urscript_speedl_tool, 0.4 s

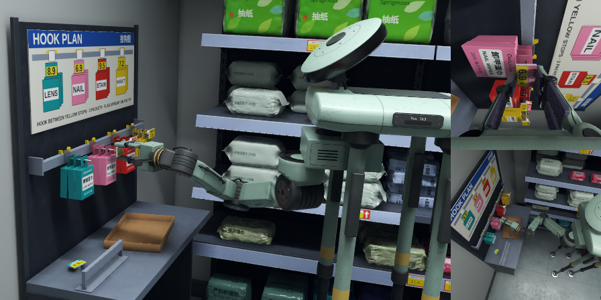R -308 387 1562, -84 2 54, -2 -100 1, 31. Base. Camera 720, 1 23 97, 100 -5 0

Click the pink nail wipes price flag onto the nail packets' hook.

speedl(in_tool([0.013, 0.000, 0.037, 0.00, 0.00, 0.00]), a=5)
rq_move(255)
set_base([0.000, 0.000, 0.000])
